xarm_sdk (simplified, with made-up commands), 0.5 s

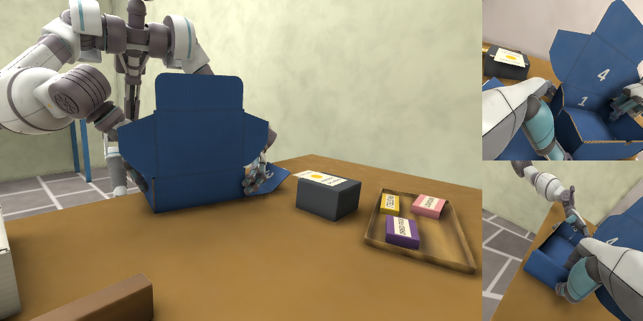R 739 -120 53, 3 6 -100, 2 100 6, 3, tips 22 42 152, 24 73 153, 9 56 74. L 733 99 37, 2 -85 -53, -100 0 -3, 119, tips 19 28 142, 29 -148 140, 6 -146 146. Base. Camera 1387 -275 276, -82 52 -24, 53 85 4
right.set_servo_cartesian([739.5, -119.7, 52.7, 176.5, 1.4, 178.7])
right.set_gripper_position(19)
right.move_thumb(22.2, 41.7, 152.0)
right.move_index(24.5, 73.2, 153.1)
right.move_middle(8.9, 56.4, 74.5)
left.set_servo_cartesian([733.4, 98.9, 36.8, -176.6, -57.9, -92.7])
left.set_gripper_position(850)
left.move_thumb(19.1, 28.2, 142.5)
left.move_index(29.1, -148.3, 140.3)
left.move_middle(5.9, -145.7, 145.5)
base.move(0.0, 0.0, 0.0)

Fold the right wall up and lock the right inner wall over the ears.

right.set_servo_cartesian([737.7, -123.7, 26.2, 177.4, -0.1, 178.3])
right.set_gripper_position(0)
right.move_thumb(22.2, 50.5, 149.9)
right.move_index(25.0, 70.1, 152.3)
right.move_middle(8.9, 56.0, 79.4)
left.set_servo_cartesian([735.9, 98.1, 34.3, -176.8, -57.9, -92.6])
left.move_thumb(17.1, 27.1, 143.5)
left.move_index(28.1, -144.3, 143.3)
left.move_middle(6.4, -142.9, 146.5)
base.move(0.1, -0.2, 0.0)
